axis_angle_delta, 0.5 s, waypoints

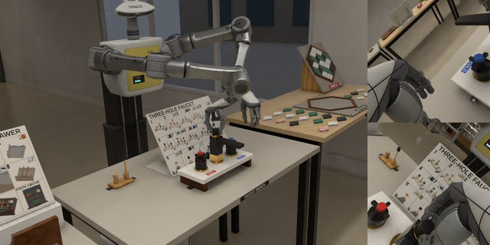R 659 -38 206, 0 0 -100, -96 -27 0, 20, tips 15 30 134, 26 66 135, 7 67 135, -11 43 67. L 640 215 172, 0 -1 -100, -97 26 0, 46, tips 14 -20 134, 26 -82 136, 7 -82 135, -11 -44 71. Base. Camera 1693 -1121 717, -72 63 -30, 67 74 -6

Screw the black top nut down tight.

right position: 0.1 0.2 -0.1; rotation: 0.00 0.00 -1.00 61.8; gripper: 0.5; thumb: 0.4 3.9 -1.7; index: -0.3 -2.2 -0.9; middle: -0.1 -2.1 -1.1; ring: 0.0 0.1 -0.6
left position: 0.0 -0.1 0.0; rotation: -0.75 -0.02 0.66 0.7; gripper: 4.7; thumb: 0.0 0.0 0.0; index: 0.0 0.0 0.0; middle: 0.1 0.0 0.0; ring: 0.0 0.0 0.0
base: 0.1 0.0 0.0
